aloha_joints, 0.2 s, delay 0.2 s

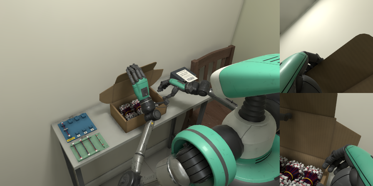R joints 21 30 -25 124 21 -50 46, 532 -56 930, 36 53 -77, 90 1 43, 32, tips 16 24 124, 21 71 125, 4 72 125, -13 72 122, -27 74 109. L joints 35 30 -48 108 -92 -53 107, 591 92 1077, 100 0 6, 6 1 -100, 76, tips 15 -2 124, 21 -95 125, 4 -92 125, -12 -92 122, -28 -97 106. Torso joints 225. Base. Camera -170 584 1731, 62 -44 -65, -56 -83 2
[0.607, 0.530, -0.835, 1.890, -1.597, -0.928, 1.862, 0.79, 0.015, -0.002, 0.124, 0.021, -0.095, 0.125, 0.004, -0.092, 0.125, -0.012, -0.092, 0.122, -0.028, -0.097, 0.106, 0.361, 0.526, -0.430, 2.166, 0.361, -0.876, 0.811, 0.34, 0.016, 0.024, 0.124, 0.021, 0.071, 0.125, 0.004, 0.072, 0.125, -0.013, 0.072, 0.122, -0.027, 0.074, 0.109, 0.225, 0.000, 0.000, 0.000]

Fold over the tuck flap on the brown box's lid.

[0.529, 0.550, -0.871, 1.897, -1.656, -0.989, 1.908, 0.85, 0.015, 0.001, 0.124, 0.021, -0.095, 0.125, 0.004, -0.095, 0.125, -0.013, -0.095, 0.122, -0.029, -0.094, 0.108, 0.365, 0.523, -0.433, 2.159, 0.360, -0.874, 0.810, 0.39, 0.013, 0.020, 0.125, 0.021, 0.071, 0.125, 0.004, 0.072, 0.125, -0.013, 0.072, 0.122, -0.027, 0.074, 0.109, 0.225, 0.000, 0.000, 0.000]
